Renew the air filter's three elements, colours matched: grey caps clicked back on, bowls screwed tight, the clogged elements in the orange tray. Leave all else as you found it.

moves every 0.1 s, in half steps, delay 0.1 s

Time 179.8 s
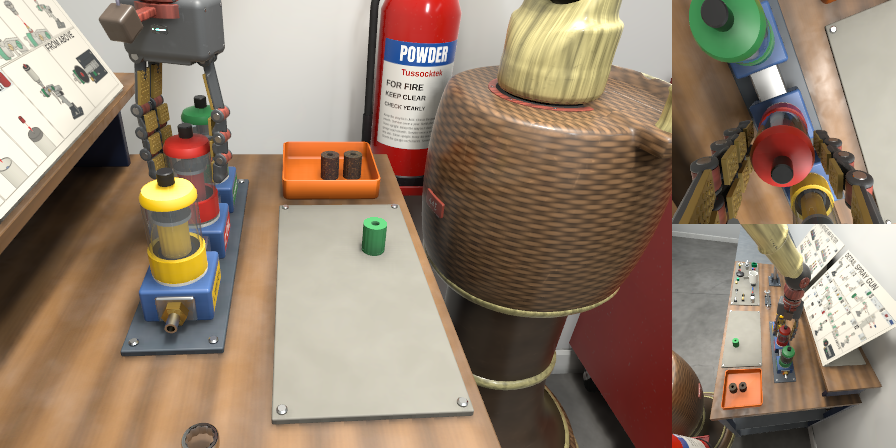C532 R454565383500600500599500487060e524426419

R501496504500386500500
R501496504500386500500
R499496504500386500500
R501498504502386500500
R500498502502386502500
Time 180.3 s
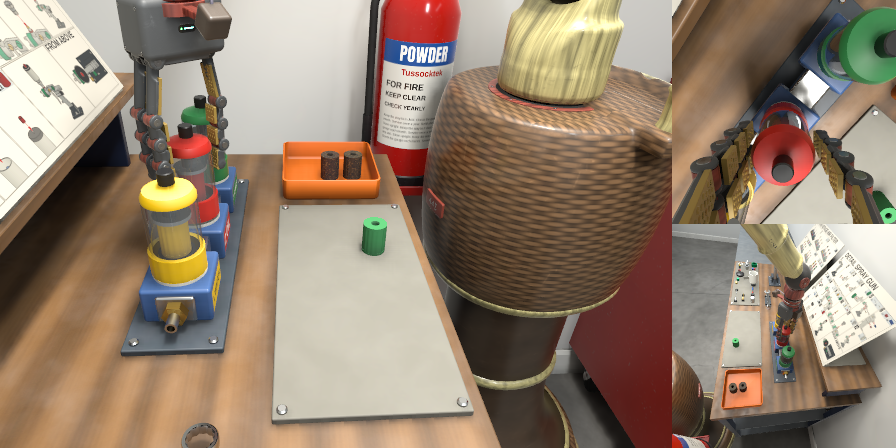C532 R453565383500600500562500578060e525426419

R502496502500386502500
R502496502500386500500
R500496502500386500500
R500498502500386500500
R500496502500386500500
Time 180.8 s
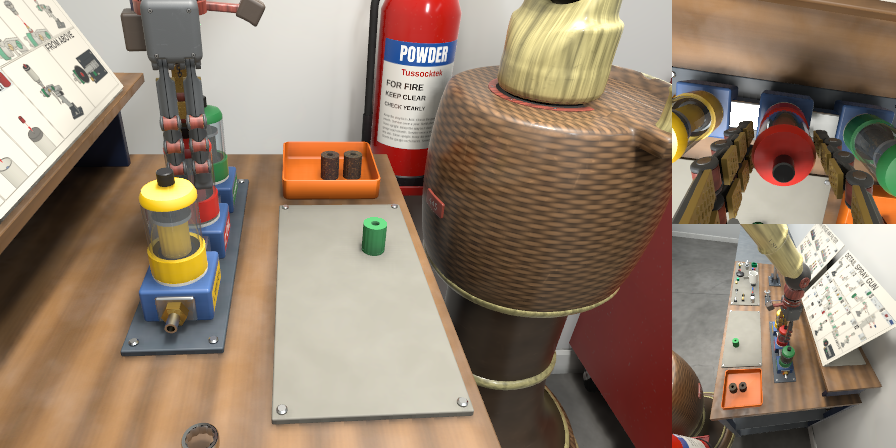C532 R453565383500600500464500593060e524426419

R502496502500386502500
R502496502500386502500
R504496503502388502500
R502496502502388500500
R502498500500386500500
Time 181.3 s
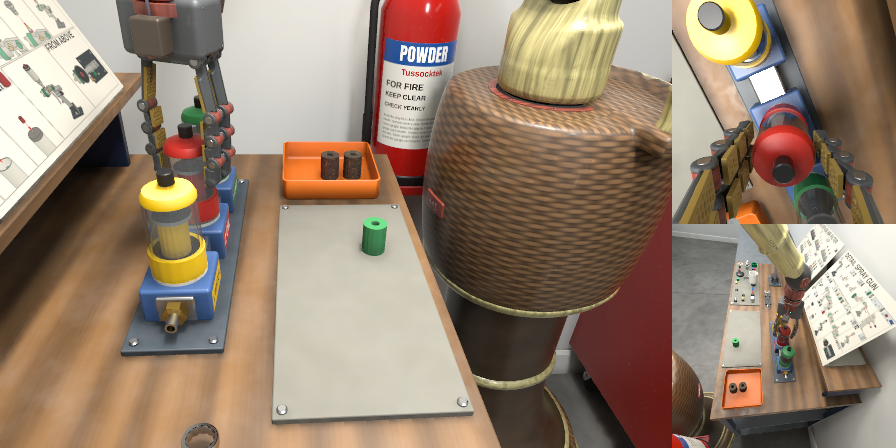C532 R453565383500600500401500517060e525426419

R500498502500386500500
R502496502500386502500
R502496502500386502500
R504496503500386500500
R504496503500386500500
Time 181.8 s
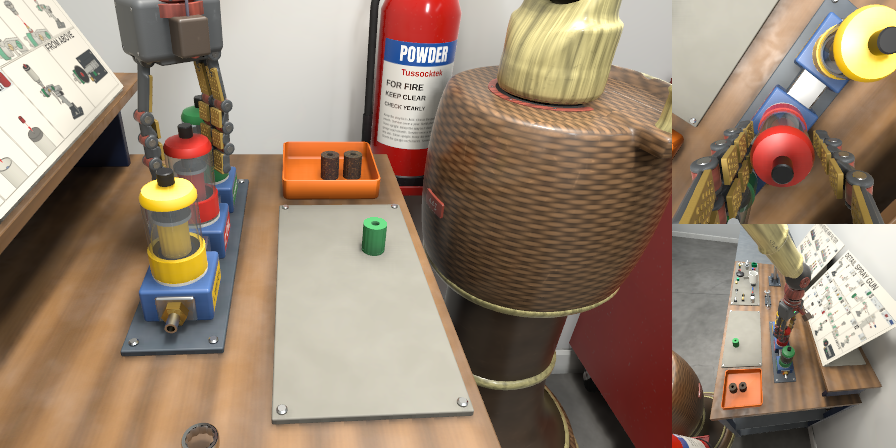C532 R453565383500600500435500424060e525426419

R502496502500394500500
R502498502500432502500
hold
R502496502500496500500
R502496502500500500481
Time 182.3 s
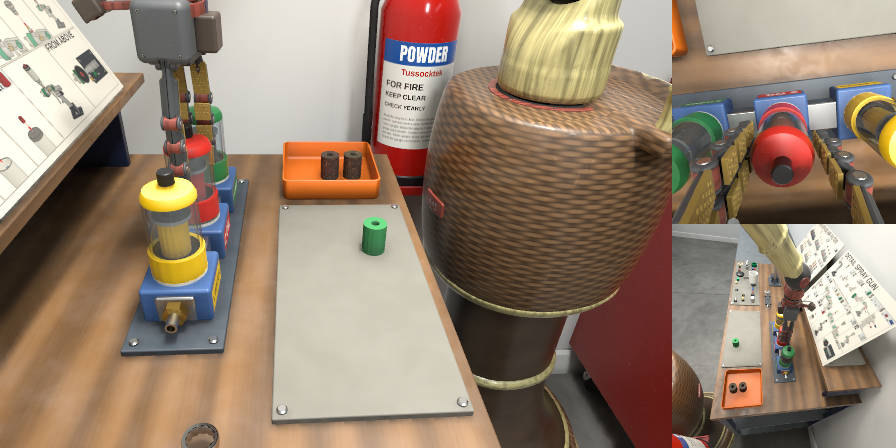C532 R453565383500600500501500400060e525426419

hold
hold
hold
hold
hold
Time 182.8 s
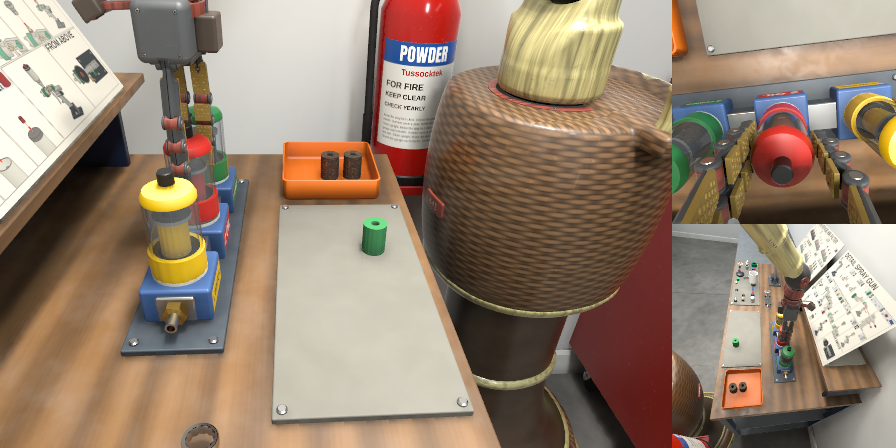C532 R453565383500600500501500400054e525426419

hold
hold
hold
hold
R502496500498546500500
